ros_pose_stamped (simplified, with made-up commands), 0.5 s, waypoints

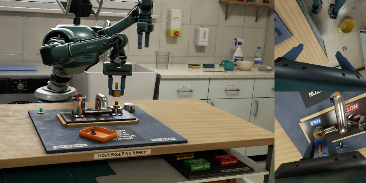R 462 -495 125, -1 0 -100, -84 -55 1, 37. L 417 -9 277, 0 0 -100, 0 100 0, 110. Base. Camera 1015 -1974 458, -29 93 -20, 95 31 6
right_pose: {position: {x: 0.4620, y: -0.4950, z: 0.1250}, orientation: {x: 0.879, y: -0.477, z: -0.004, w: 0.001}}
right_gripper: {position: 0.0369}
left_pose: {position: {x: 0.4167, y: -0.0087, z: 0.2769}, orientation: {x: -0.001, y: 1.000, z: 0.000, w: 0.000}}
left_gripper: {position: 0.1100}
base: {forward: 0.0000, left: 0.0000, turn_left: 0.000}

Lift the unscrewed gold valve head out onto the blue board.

right_pose: {position: {x: 0.4319, y: -0.4573, z: 0.1187}, orientation: {x: 0.528, y: -0.849, z: -0.006, w: 0.003}}
right_gripper: {position: 0.0000}
left_pose: {position: {x: 0.4168, y: -0.0086, z: 0.2771}, orientation: {x: -0.001, y: 1.000, z: 0.000, w: 0.000}}
base: {forward: 0.0001, left: 0.0001, turn_left: 0.000}
